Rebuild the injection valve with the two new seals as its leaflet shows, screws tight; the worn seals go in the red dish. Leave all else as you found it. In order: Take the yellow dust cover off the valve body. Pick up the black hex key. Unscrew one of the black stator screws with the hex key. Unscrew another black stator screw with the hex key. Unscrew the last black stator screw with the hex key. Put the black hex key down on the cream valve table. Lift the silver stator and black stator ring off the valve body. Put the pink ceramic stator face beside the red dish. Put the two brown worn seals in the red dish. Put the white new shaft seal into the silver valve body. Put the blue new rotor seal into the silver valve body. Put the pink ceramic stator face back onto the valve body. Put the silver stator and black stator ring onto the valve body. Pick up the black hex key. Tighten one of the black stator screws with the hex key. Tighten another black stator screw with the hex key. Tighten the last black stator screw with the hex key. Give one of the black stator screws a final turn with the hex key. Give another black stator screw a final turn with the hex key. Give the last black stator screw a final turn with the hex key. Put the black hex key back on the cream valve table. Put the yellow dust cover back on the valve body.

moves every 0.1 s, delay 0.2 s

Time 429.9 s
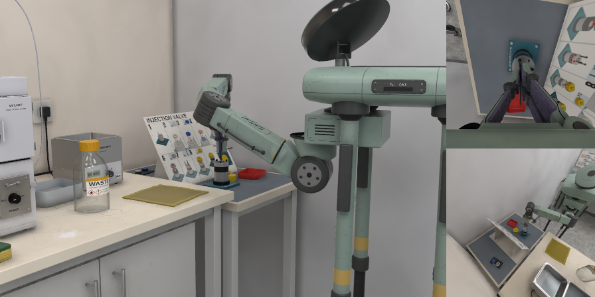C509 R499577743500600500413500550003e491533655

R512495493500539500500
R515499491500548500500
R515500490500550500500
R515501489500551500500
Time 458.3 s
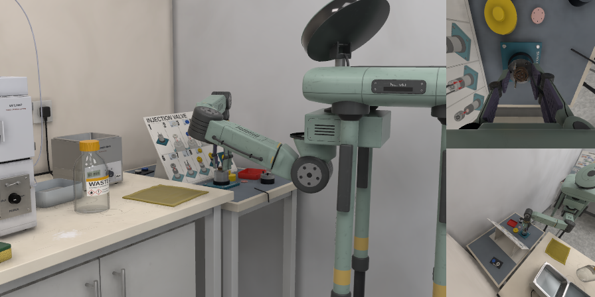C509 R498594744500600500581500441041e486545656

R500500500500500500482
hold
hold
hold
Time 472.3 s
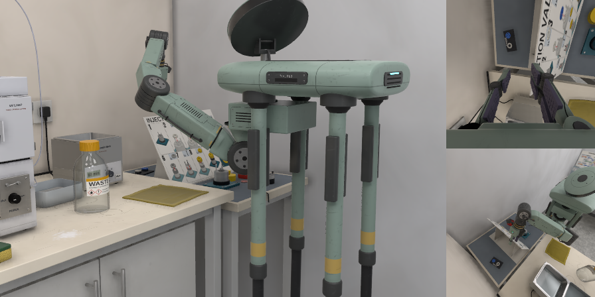C509 R430536768485597519582523447040e443522678

hold
hold
hold
hold
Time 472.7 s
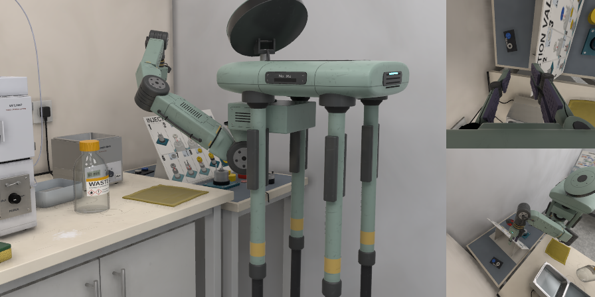C509 R430536768485597519582523447040e442522679

hold
hold
hold
hold
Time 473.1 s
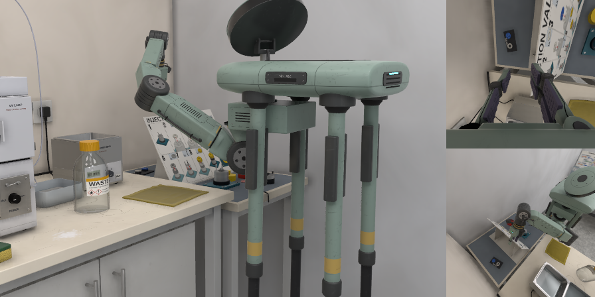C509 R430536768485597519582523447040e442522678

hold
hold
hold
hold
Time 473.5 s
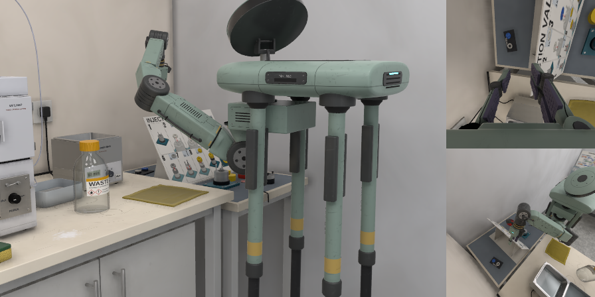C509 R430536768485597519582523447040e442522678

hold
hold
hold
hold
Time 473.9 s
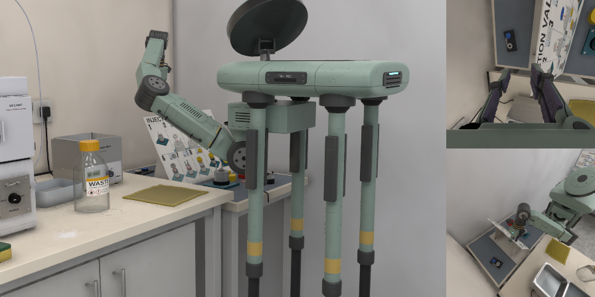C509 R430536768485597519582523447040e442522678

hold
hold
B500497500
B499491500
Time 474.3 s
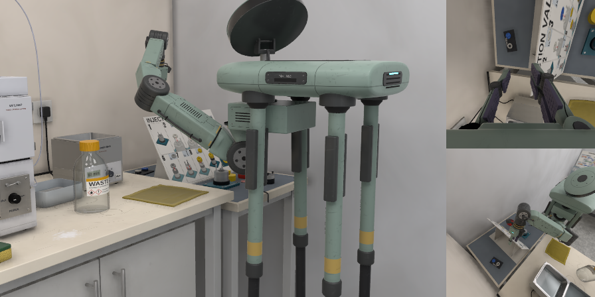C509 R430536768485597519582523447040e442522678

B499482500
B499474500
B498467500
B498464500
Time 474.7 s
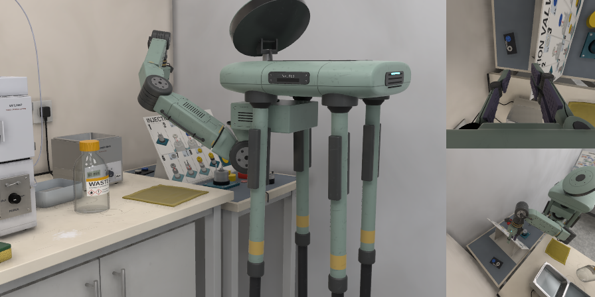C509 R433536772486597520582523447040e444522681

B498465501
B498468501
B498473500
B499480500
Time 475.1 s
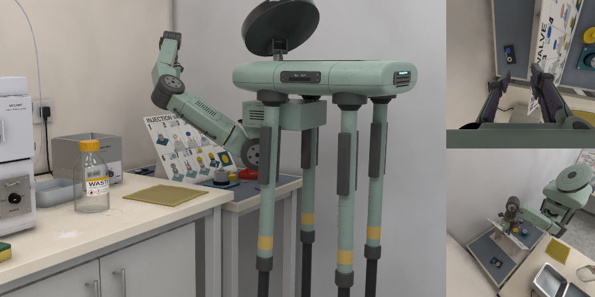C509 R443536786485597519582523447040e455522696

B500489500
hold
hold
hold
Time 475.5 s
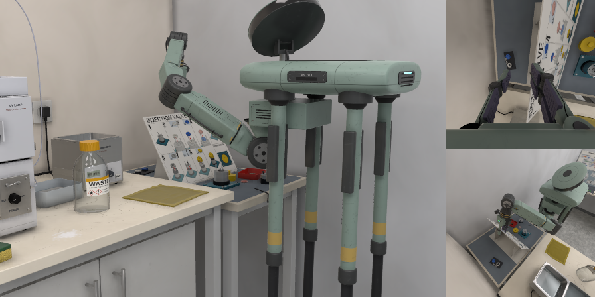C509 R447536791485597519582523447040e459522701

hold
hold
hold
hold
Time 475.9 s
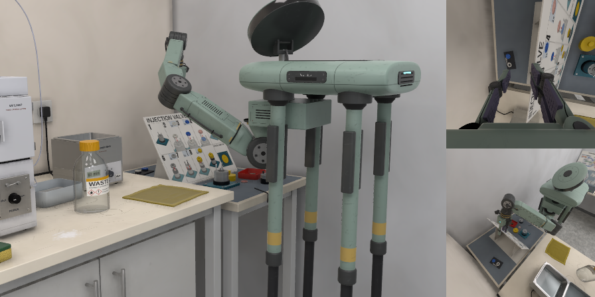C509 R446536790485597519582523447040e459522700

hold
hold
hold
hold
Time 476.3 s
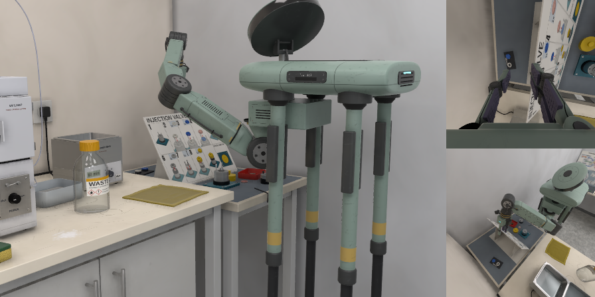C509 R446536790485597519582523447040e459522700

hold
hold
hold
hold
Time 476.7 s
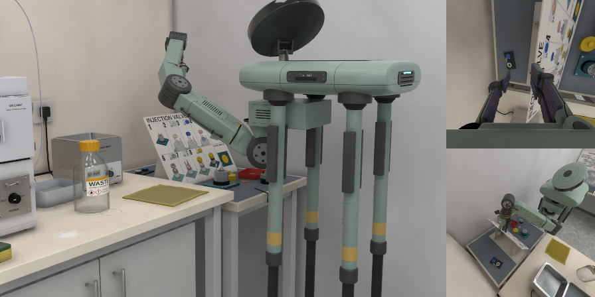C509 R446536790485597519582523447040e459522700

hold
hold
hold
hold
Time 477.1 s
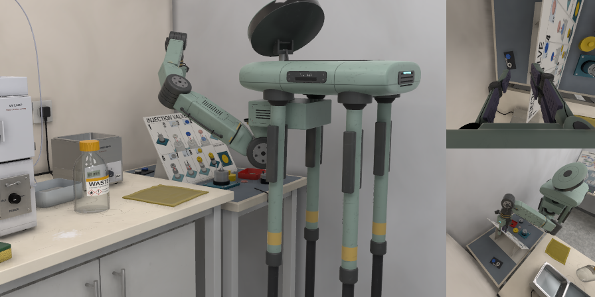C509 R446536790485597519582523447040e459522700

hold
hold
hold
hold
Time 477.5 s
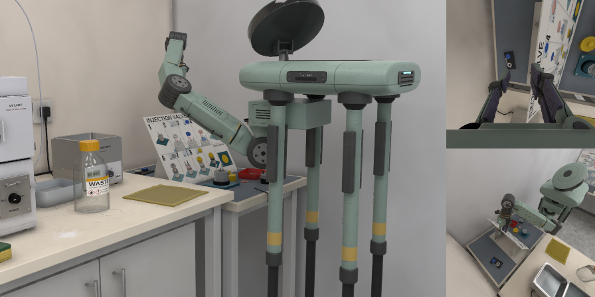C509 R446536790485597519582523447040e459522700

hold
hold
hold
hold
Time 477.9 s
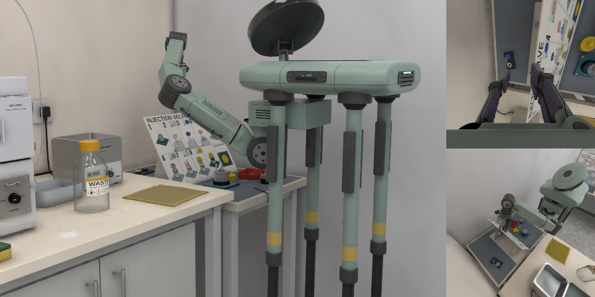C509 R446536790485597519582523447040e459522700

hold
hold
hold
hold
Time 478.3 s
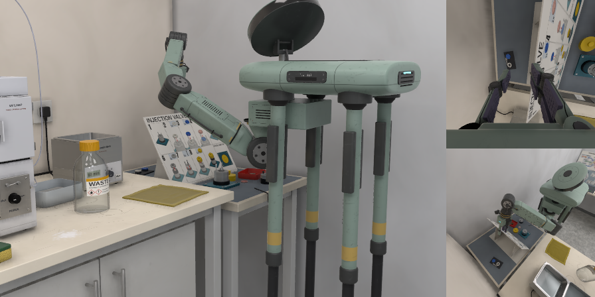C509 R446536790485597519582523447040e459522700

hold
hold
hold
hold
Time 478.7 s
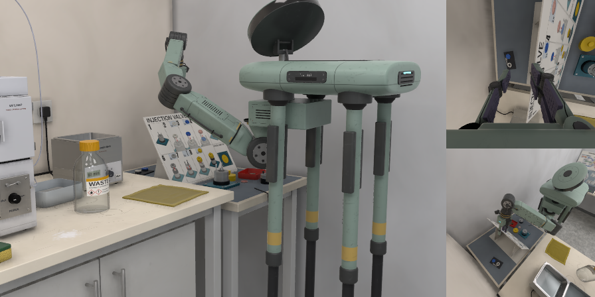C509 R446536790485597519582523447040e459522700

R487501502500501500500
R473501504501502500500
R461504507501503500500
R456507508501503501500
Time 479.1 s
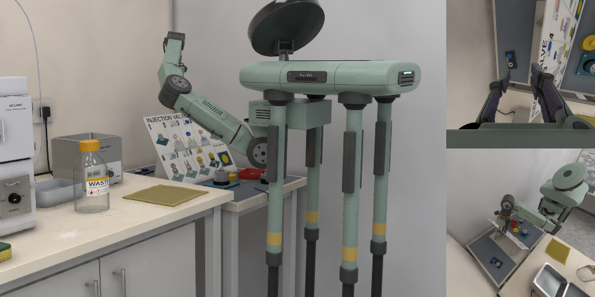C509 R443536791486597520581523447040e459522701

R460520507499502500500
R464533505498501499500
R468540505497500498500
R471542505496500498500
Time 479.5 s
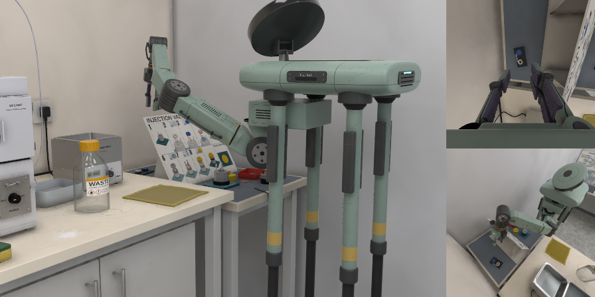C509 R425542794487597520580522443040e457526706

R477544505495500497500
R482547504493500496500
R485549503492500495500
R488547503493500496500
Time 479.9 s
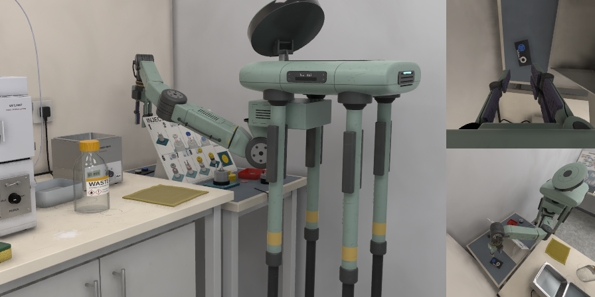C509 R414561796492599513580514442040e455535712

R492540502494500496500
R496533500495500497500
R498521500497499498500
R499511500498500499500
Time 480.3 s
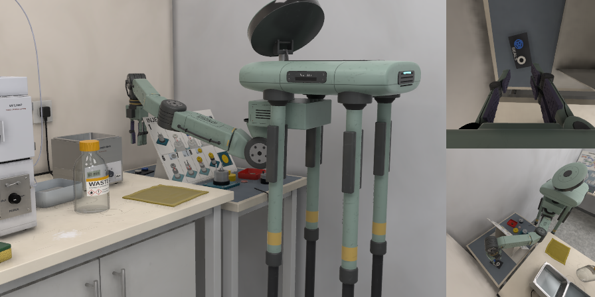C509 R409580797499600502581502441040e454544720

R499504500499500500500
hold
hold
hold
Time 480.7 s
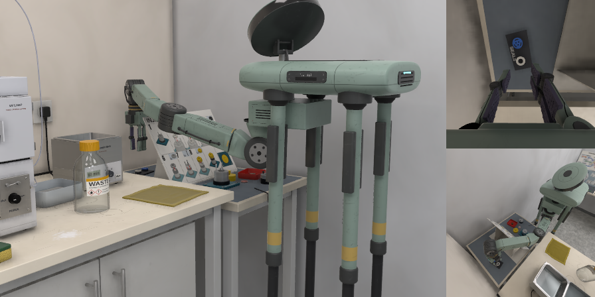C509 R409585797500600500581500441040e454547723

hold
hold
hold
hold
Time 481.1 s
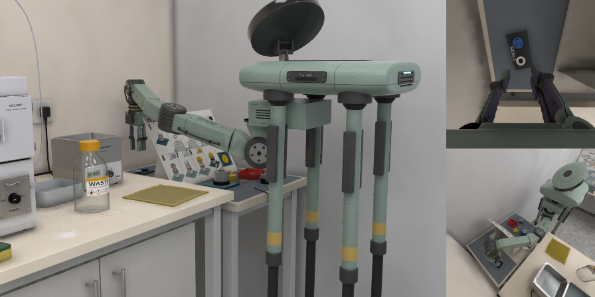C509 R409585797500600500581500441040e454547722

hold
hold
hold
hold
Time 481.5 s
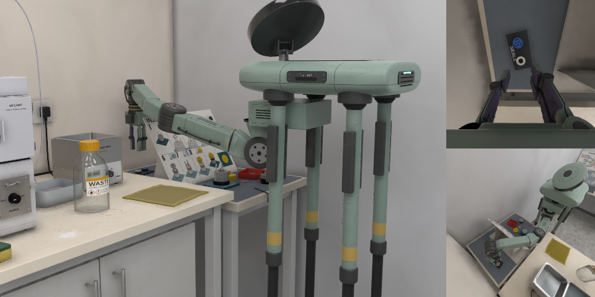C509 R409584797500600500581500441040e454547722

hold
Re503490497
Re505483497
Re506482498
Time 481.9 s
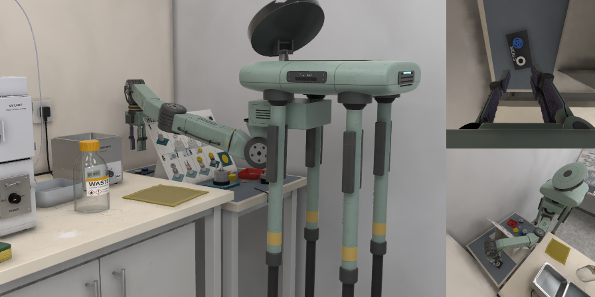C509 R409585797500600500581500441040e454547722

Re507483500
Re508483501
Re508484501
R501499500e508484502
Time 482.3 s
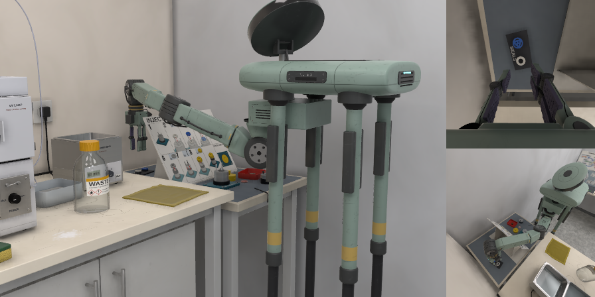C509 R409585797500600500581500442040e456539722

Re509485504
Re510486505
Re510487506
Re511487507
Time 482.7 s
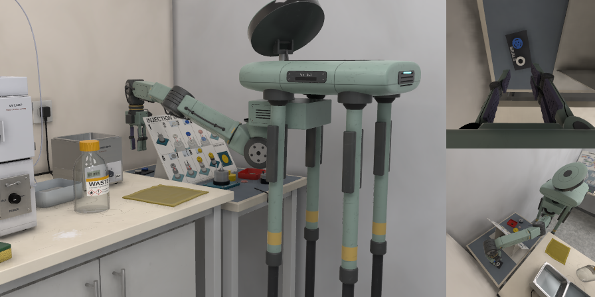C509 R409585797500600500581500442040e460533723

hold
hold
hold
hold
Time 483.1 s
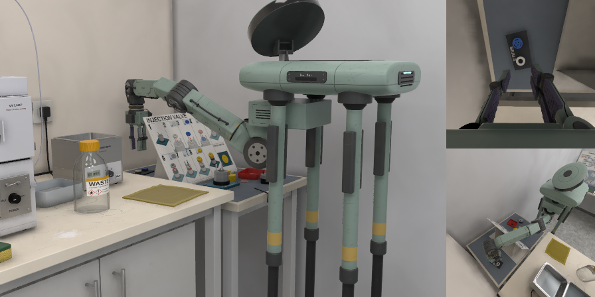C509 R409584797500600500581500442040e464528725

hold
hold
hold
hold
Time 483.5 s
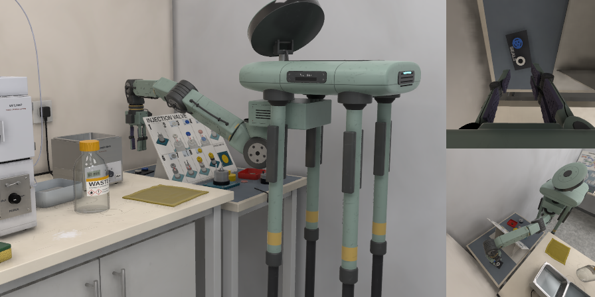C509 R409584797500600500581500442040e464528725

hold
hold
hold
hold
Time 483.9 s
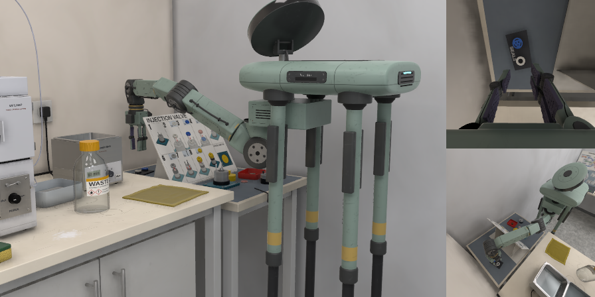C509 R409584797500600500581500442040e464528725

hold
hold
hold
hold
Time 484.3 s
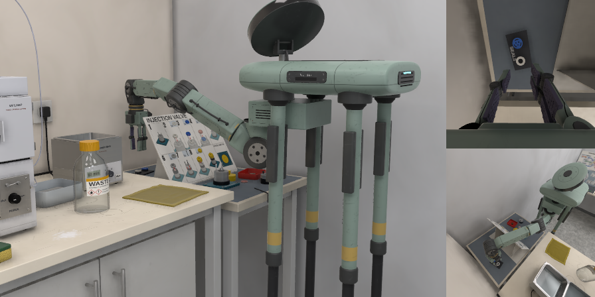C509 R409584797500600500581500442040e464528725

hold
hold
hold
hold
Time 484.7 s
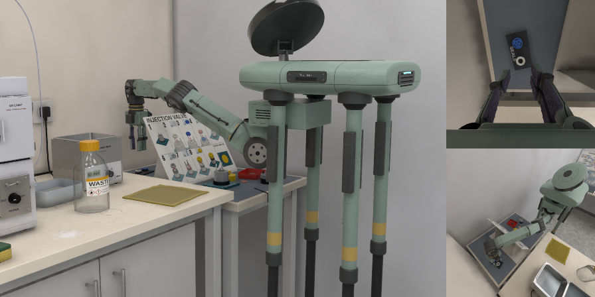C509 R409584797500600500581500442040e464528725

hold
hold
hold
hold
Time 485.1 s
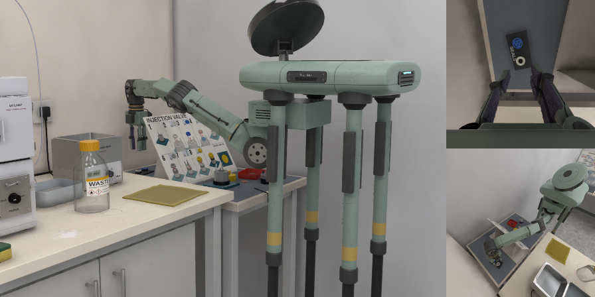C509 R409584797500600500581500442040e464528725

hold
hold
hold
hold
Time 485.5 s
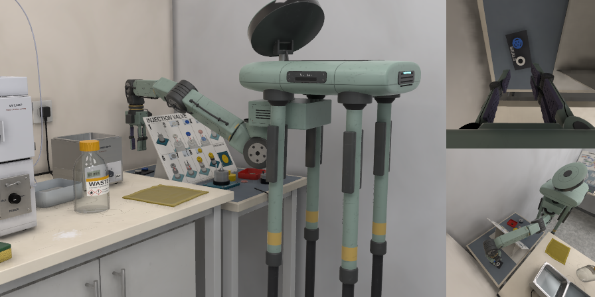C509 R409584797500600500581500442040e464528725

hold
hold
hold
hold
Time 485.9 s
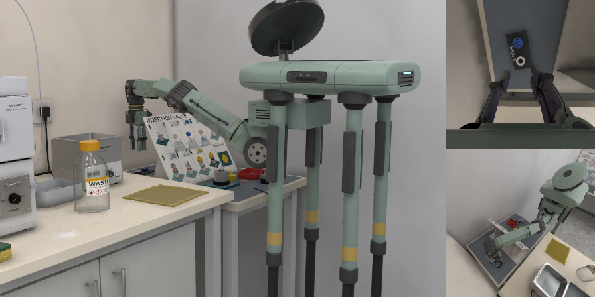C509 R409584797500600500581500442040e464528725

hold
hold
hold
hold
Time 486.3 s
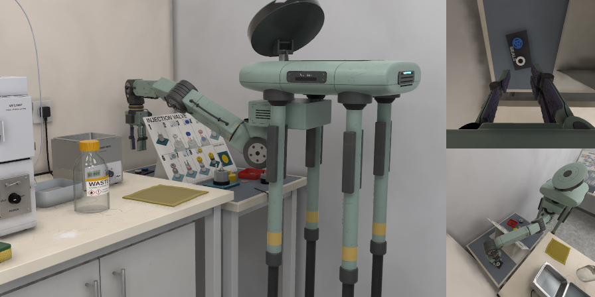C509 R409584797500600500581500442040e464528725

hold
hold
hold
hold
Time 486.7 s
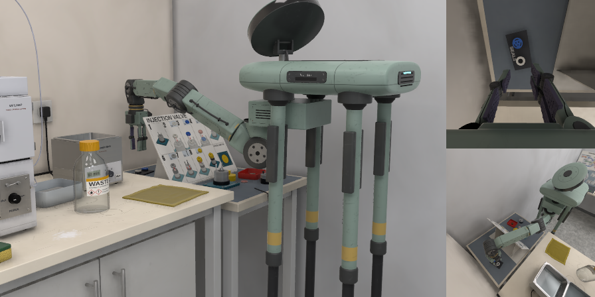C509 R409584797500600500581500442040e464528725

hold
R499518500
R499535500e489511491
R499537500e487516489
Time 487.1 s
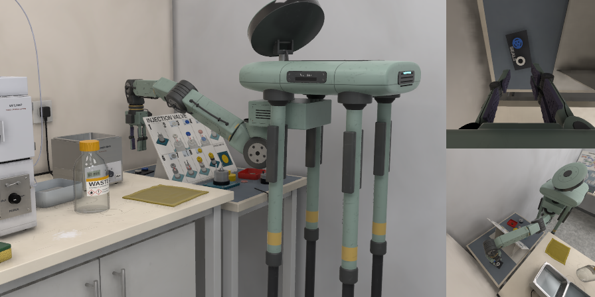C509 R409587797500600500581500441040e463529725

R500526500e489514492
R500516500e493510494
R500509500e495507496
R500504500e498503498
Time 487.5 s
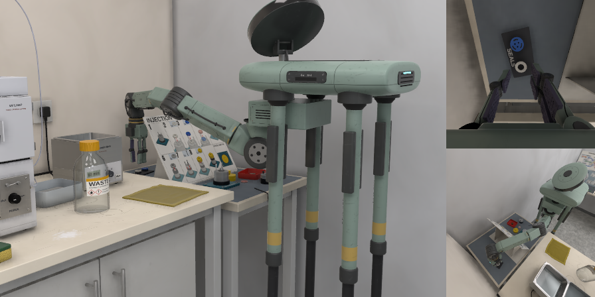C509 R409599797500600500581500441040e459534722

hold
hold
R500500500
hold
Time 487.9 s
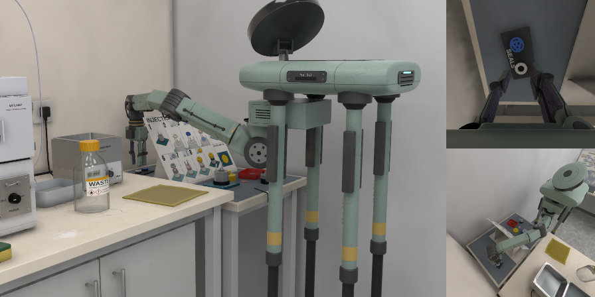C509 R409600797500600500581500442040e458535721

hold
hold
hold
hold
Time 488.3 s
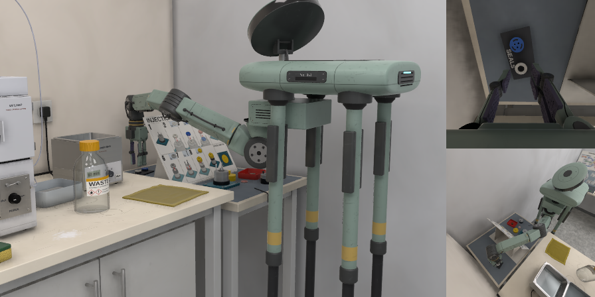C509 R409601797500600500581500442040e458535721

hold
hold
hold
hold
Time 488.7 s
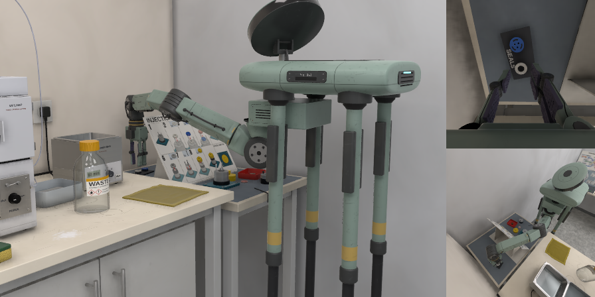C509 R409601797500600500581500442040e458535721

hold
hold
hold
Re504494503
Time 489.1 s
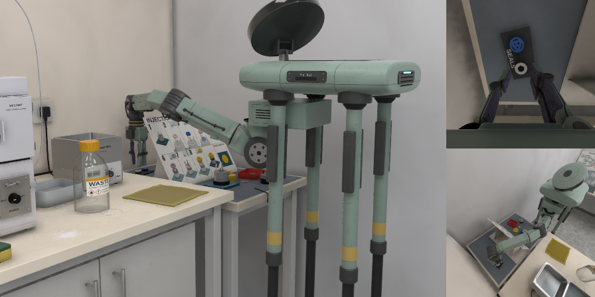C509 R409600797500600500581500442040e458535721

Re508489506
Re510488507
Re510489508
Re510490508
